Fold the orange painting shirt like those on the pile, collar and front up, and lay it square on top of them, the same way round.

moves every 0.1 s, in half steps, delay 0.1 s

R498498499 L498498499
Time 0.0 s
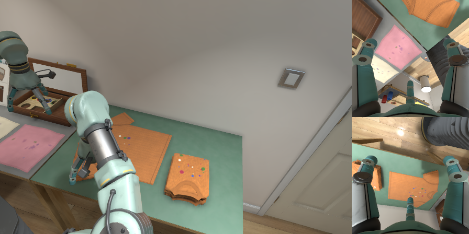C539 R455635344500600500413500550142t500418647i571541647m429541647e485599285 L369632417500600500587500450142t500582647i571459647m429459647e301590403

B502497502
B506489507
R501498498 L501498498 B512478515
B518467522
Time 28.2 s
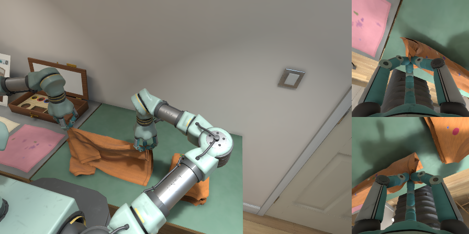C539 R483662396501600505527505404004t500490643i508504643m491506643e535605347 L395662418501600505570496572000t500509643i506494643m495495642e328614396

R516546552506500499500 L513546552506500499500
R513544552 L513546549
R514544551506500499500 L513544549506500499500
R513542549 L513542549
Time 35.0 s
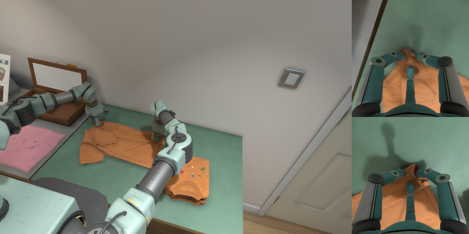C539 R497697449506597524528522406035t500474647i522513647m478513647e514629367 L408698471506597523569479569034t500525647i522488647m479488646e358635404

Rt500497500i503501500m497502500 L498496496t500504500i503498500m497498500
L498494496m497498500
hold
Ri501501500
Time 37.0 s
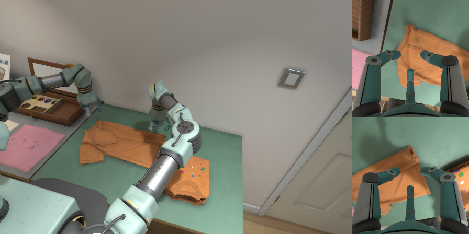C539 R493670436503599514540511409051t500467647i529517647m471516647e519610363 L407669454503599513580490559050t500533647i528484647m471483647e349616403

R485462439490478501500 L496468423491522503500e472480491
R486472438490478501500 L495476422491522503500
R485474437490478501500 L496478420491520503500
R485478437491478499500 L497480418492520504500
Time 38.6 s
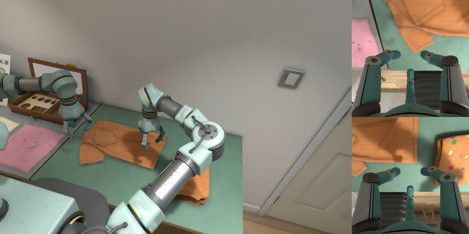C539 R485662404500600501571501430051t500467647i529517647m471516647e531601350 L405661414500600501596500528050t500533647i528484647m471483647e337610398

hold
hold
R490498508502500501500 L501502496
R480498515502500504500 L503506492
R468498527506500506500 L505512489
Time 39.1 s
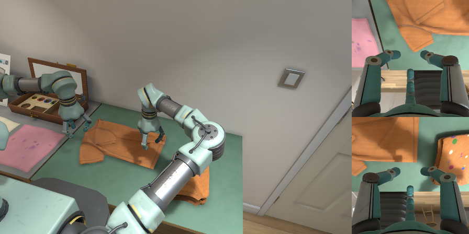C539 R484662404500600501572501430051t500467647i529517647m471516647e531601351 L405662413500600500596500527050t500533647i528484647m471483647e336611398

R458498534507500507500 L504514486
R452500540509500508500 L504518486
R446502545509500508500 L504522483
R441506549509500508500 L505526482
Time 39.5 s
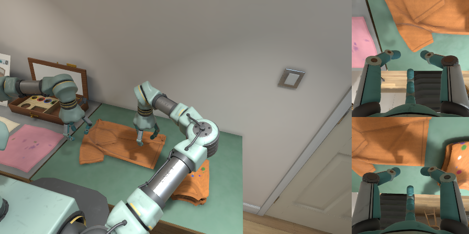C539 R478662410496600504571506430051t500467647i529517647m471516647e528602354 L406665411500600500596500527050t500533647i528484647m471483647e337612399

R438508553511500509500 L506528480
R434510555511500509500 L506530480
R432512555511498509500 L506532480
R429516559512498511500 L505532482
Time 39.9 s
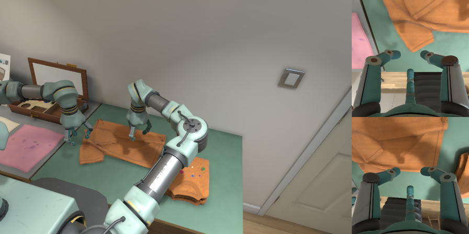C539 R467664420491599510571514431051t500467647i529517647m471516647e519606361 L407670408500600500596500527050t500533647i528484647m471483647e337616399

R428518560511498512500 L505534482
R428522560511500512500 L505536482
R428524558509500511500 L505538482
R429526556511498509500 L506538484
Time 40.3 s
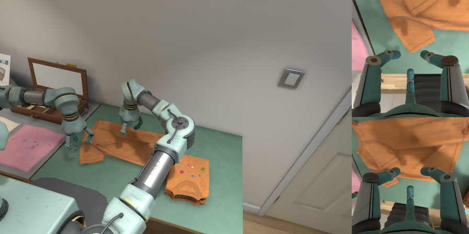C539 R455667430484598515570522432051t500467647i529517647m471516647e510611367 L407676406500600500596500527050t500533647i528484647m471483647e337620400

R430528554511498509500 L506538484
R433528554511498509500 L504538486
R434530552509500508500 L504538486
R436532549509500508500 L505536489
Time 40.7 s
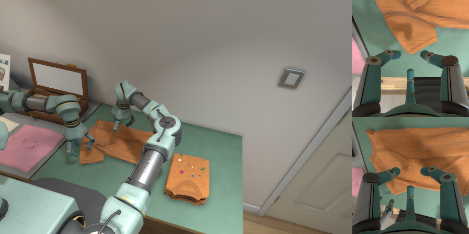C539 R445672438480596519570528434051t500467647i529517647m471516647e503615371 L408682404500600500596500527050t500533647i528484647m471483647e338623400

R438538545508498506500 L504536491
R445544543508498506500 L503534492
R448548538507498504500 L503534492
R453550534506500506500 L503532492
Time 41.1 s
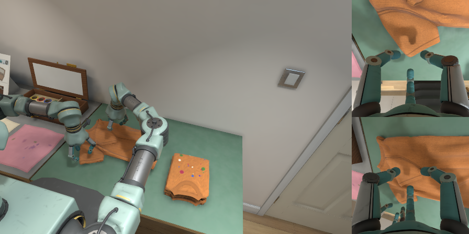C539 R434679447476594523569533436051t500467647i529517647m471516647e490622376 L408689403500600500596500527050t500533647i528484647m471483647e338628401

R457552532506500506500 L504528493
R463550526 L502526494
R467546524505500503500 L503524495
R472540517 L502520497
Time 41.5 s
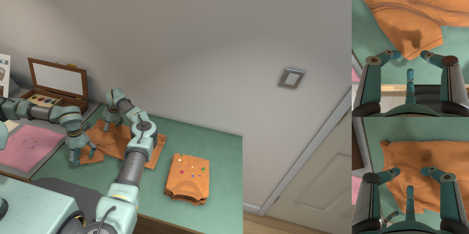C539 R428688452474593525569536437051t500467647i529517647m471516647e481629378 L409694402500600500596500527050t500533647i528484647m471483647e339631401

R477532513 L502516497
R486522507
R493510503502500501500
hold
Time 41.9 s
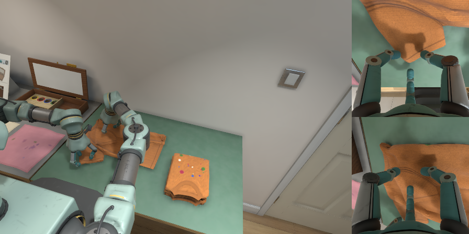C539 R424692454473593526568537437051t500467647i529517647m471516647e476632378 L409696402500600500596500527050t500533647i528484647m471483647e339633401

hold
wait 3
R504496493
hold
hold
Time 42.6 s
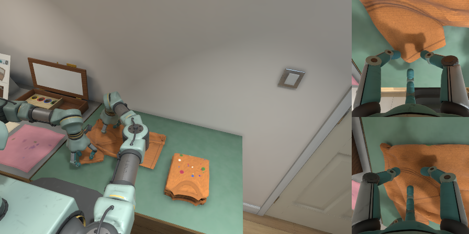C539 R424692454473593526568537437051t500467647i529517647m471516647e476632378 L409696402500600500596500527050t500533647i528484647m471483647e339633401

hold
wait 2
L501500498
L502504497
L502506497
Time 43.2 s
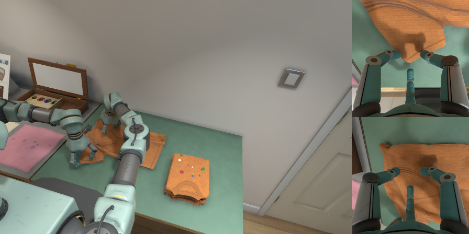C539 R425692454473593526568537437051t500467647i529517647m471516647e476632378 L409696402500600500596500527050t500533647i528484647m471483647e339633401

L501506496
L499506497
L499506497
L501506498
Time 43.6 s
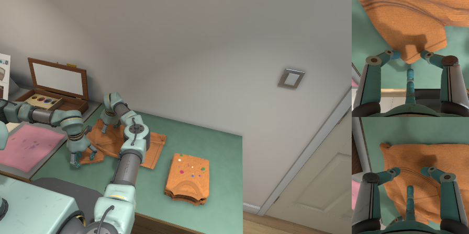C539 R425692454473593526568537437051t500467647i529517647m471516647e476632378 L409698402500600500596500527050t500533647i528484647m471483647e339634400

L501506498
hold
L502504497
L502504497
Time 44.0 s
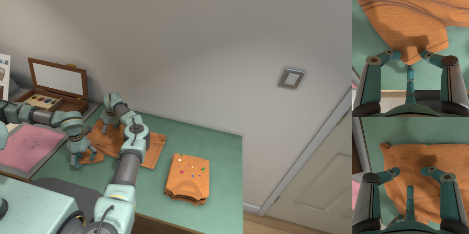C539 R424692454473593526568537437051t500467647i529517647m471516647e476632378 L409699402500600500596500527050t500533647i528484647m471483647e339635400

L501506498
L501506498
L501506498t500497500i498501500m502501500
L501506498t500495499i493504498m506503498
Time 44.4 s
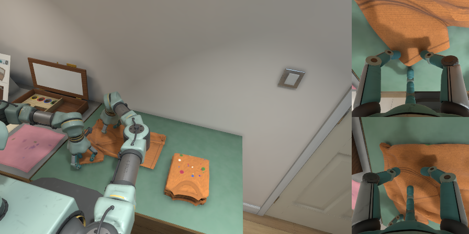C539 R424692454473593526568537437051t500467647i529517647m471516647e476632378 L409700402500600500596500527049t500533647i528484647m471484647e339635400

Lt500490497i487507496m512507496
Lt500488496i485509494m515509494
L499500497499500502500t500490497i488507495m513507495
L499500497t500493498i492505497m508505497
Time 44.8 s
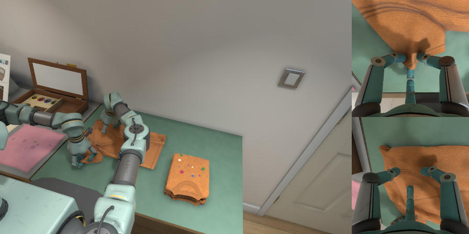C539 R425692454473593526568537437051t500467647i529517647m471516647e476632378 L409701402500600500596500527022t500522643i515491642m484491642e339636400

Lt500498501i499501501m501501501
L502500497t500501502i503499503m497498503
R502496497 L502502497i504498504m496497504
Lt500503502i504498503m496498503
